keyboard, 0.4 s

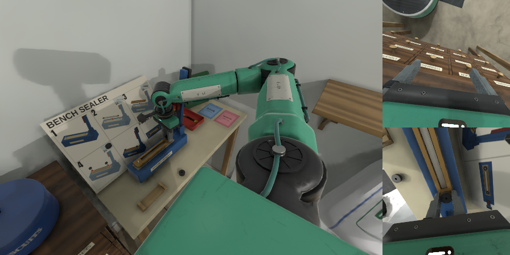R -96 544 527, 1 100 0, -69 1 72, 24. L -511 481 -246, 0 100 0, -56 0 -83, 110. Base. Head -56 43. Camera 629, 1 68 73, 100 -1 0

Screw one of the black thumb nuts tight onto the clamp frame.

R> e42 x6
